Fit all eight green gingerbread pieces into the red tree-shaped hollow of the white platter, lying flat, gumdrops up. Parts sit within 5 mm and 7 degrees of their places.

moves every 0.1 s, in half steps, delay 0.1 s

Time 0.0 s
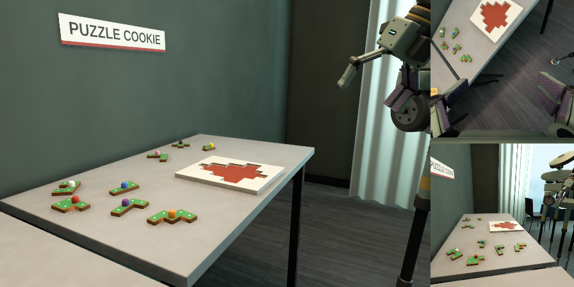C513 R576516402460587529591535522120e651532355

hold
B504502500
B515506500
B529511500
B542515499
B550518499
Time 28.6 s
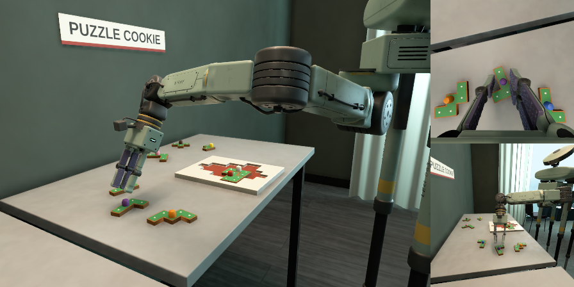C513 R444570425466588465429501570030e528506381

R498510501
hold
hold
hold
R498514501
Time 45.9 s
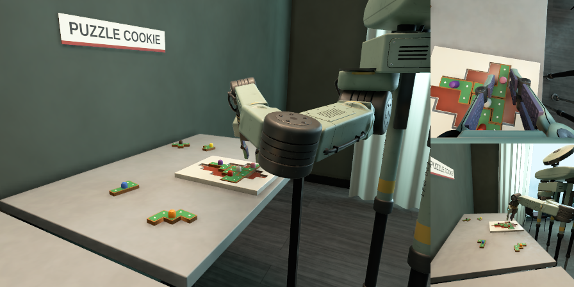C513 R530568488517587546593501464030e534532371

R443472417499480498500
R435480408500476500500
R433488404498474501500
R435494403497476499500
R432498402498476501500
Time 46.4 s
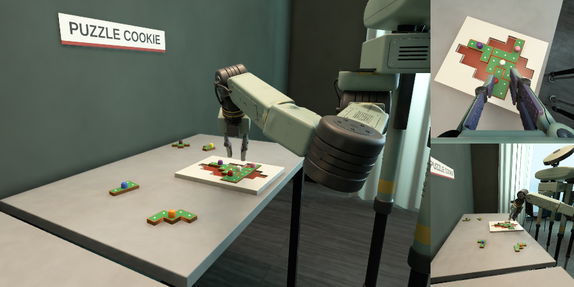C513 R513562464507588548599500485030e553533359

R430500401498474501500
R430502399497474499500
R431504401497474499500
R433506404498476501500
R433510404498476501500
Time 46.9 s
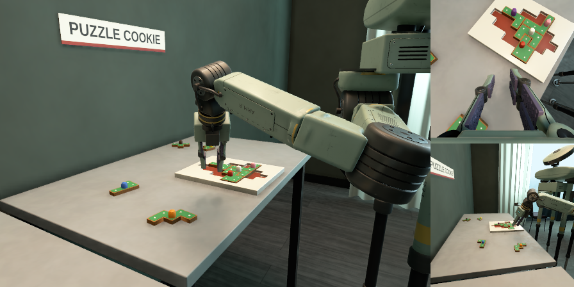C513 R494562437497588548600499509030e565535354

R433518404498474501500
R440524416498478501500
R450528431498482501500
R459530445497484499500
R472528460498490501500
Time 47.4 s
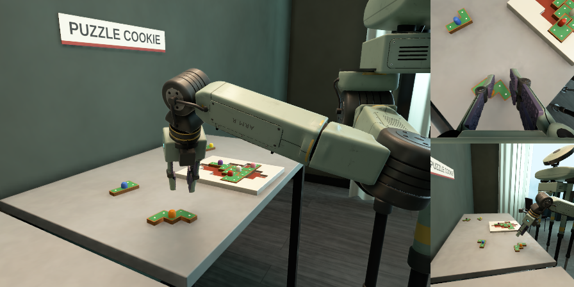C513 R479567416488588546596499527030e567537353

R483524477498494501500
R492518489498496501500
R496512497
hold
hold
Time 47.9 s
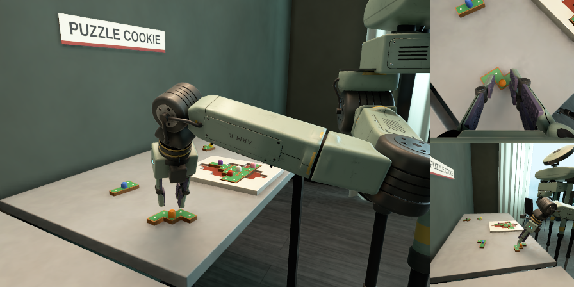C513 R475573409485588544595500533030e567539354

hold
R500514500
R500526500
R500526500
R501516502
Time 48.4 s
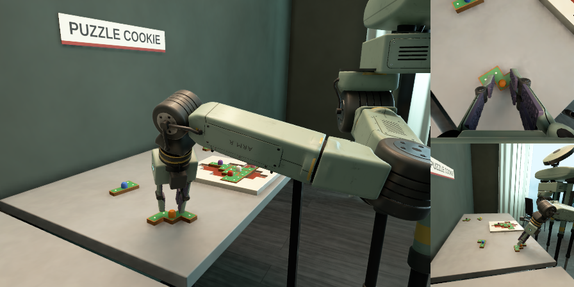C513 R475576409485589544595500532030e568540354

R501508502
hold
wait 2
R500500500500500500484
hold
hold
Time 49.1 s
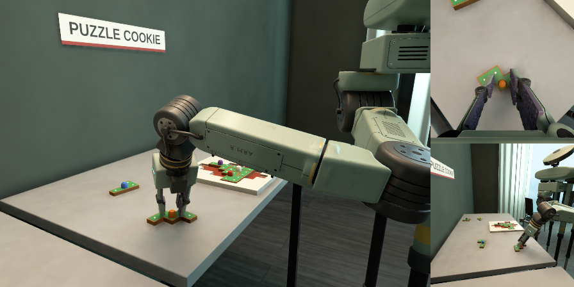C513 R475578410485588544595500533028e568541354

hold
hold
hold
R500490500500500500496
R501472502
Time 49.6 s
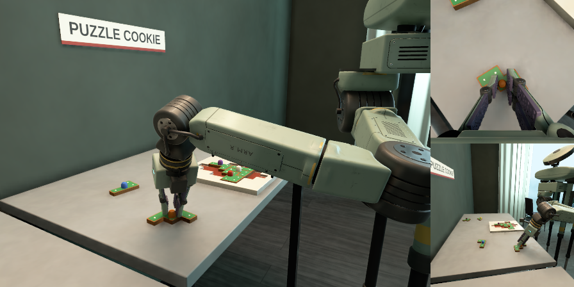C513 R475578410485588544595500533017e568541354

R503458510500494500500
R508452523500486500500
R515452537500476500500
R522456554500464500500
R525464568500456500500
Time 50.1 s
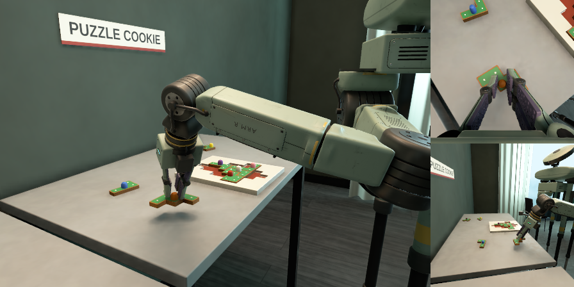C513 R477566416479589541589500546017e570533352

R528478574500454500500
R528486578502450499500
R528492578503450501500
R531496579503450501500
R531498579502450499500e447448524
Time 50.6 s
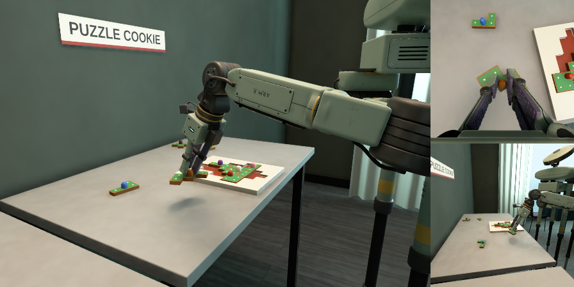C513 R484561435464589529563501578017e568523353

R530500577502450499500e428446538
R528500578500450500500e414442550
R530500577502450499500
R531502579502448499500
R529504580502448499500
